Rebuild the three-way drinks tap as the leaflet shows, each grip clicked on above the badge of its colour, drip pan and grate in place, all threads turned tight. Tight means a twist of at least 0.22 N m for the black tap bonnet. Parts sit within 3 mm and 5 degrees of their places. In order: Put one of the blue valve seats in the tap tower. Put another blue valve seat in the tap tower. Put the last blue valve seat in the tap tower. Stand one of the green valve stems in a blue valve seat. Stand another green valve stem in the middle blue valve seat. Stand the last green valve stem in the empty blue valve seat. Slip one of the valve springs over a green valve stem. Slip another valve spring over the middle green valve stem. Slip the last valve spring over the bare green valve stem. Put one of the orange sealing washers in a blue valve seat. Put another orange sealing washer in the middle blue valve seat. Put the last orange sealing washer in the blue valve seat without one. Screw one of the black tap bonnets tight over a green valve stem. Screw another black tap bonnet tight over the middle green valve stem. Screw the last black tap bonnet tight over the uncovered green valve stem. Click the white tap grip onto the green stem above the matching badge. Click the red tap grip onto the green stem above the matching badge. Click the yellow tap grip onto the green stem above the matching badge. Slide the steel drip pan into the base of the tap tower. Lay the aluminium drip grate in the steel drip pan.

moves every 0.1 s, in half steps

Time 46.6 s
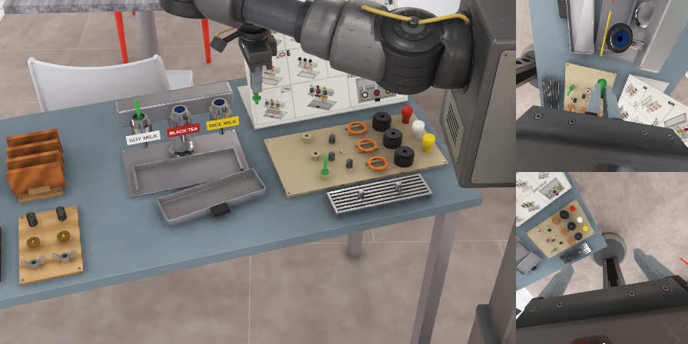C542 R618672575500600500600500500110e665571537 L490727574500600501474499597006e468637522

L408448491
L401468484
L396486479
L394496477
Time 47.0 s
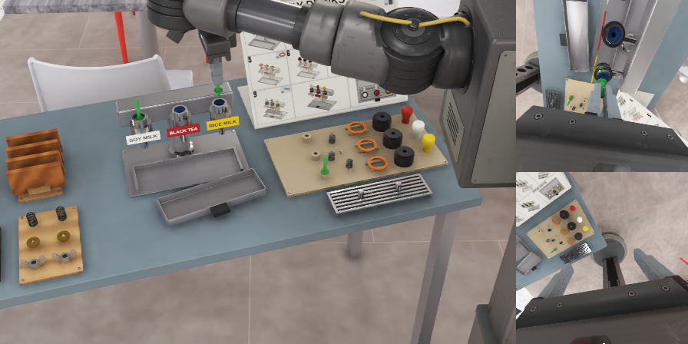C542 R618672575500600500600500500110e665571537 L468721570501600501474500597006e463637512

L396500477
L404504478e494500483
L432512484
L461520492
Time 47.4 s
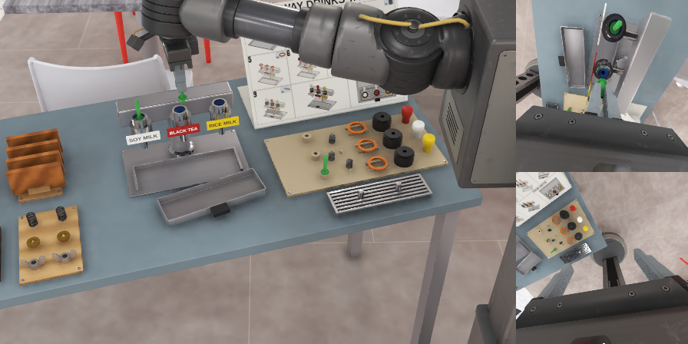C542 R618672575500600500600500500110e665571537 L451722566501600501474500597006e462637508

L484516498
hold
hold
hold
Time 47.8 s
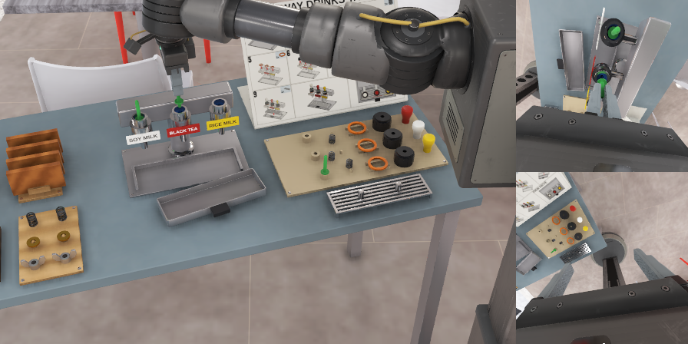C542 R618672575500600500600500500110e665571537 L450724566500600501474499597006e462638509

L500506500
L498514500
L498522500
L500524500
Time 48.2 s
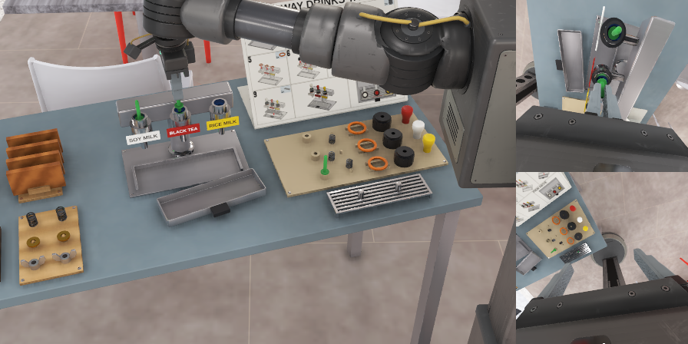C542 R618672575500600500600500500110e665571537 L449727566500600501474499597006e462639509

L500524500
L500520500
L502512498
hold
